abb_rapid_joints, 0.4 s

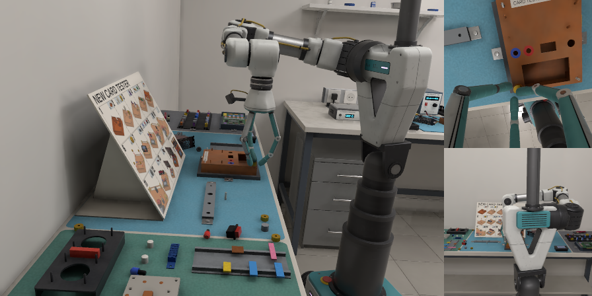R joints 104 23 -99 105 -83 83 43, 434 28 52, 0 0 -100, -79 -61 0, 13, tips 0 -19 199, 1 2 194, -18 3 199. Torso joints 291. Base. Camera 739 961 398, -21 -93 -31, -98 20 6
MoveAbsJ [104.3,23.5,-98.7,105.1,-82.9,83.0,42.6], vmax, fine, tool0;
g_MoveTo 13.4;
Set_thumb [0.0,-18.5,199.4];
Set_index [1.4,1.7,193.6];
Set_middle [-18.3,2.6,199.1];
Set_torso [290.8];
Set_base [0.0,0.0,0.0];

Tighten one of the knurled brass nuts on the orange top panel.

MoveAbsJ [104.1,23.4,-99.0,105.0,-83.2,83.0,42.7], vmax, fine, tool0;
g_MoveTo 36.2;
Set_thumb [0.0,-19.0,199.4];
Set_index [34.1,17.3,202.5];
Set_middle [-15.9,8.9,199.1];
Set_base [0.0,0.2,0.0];
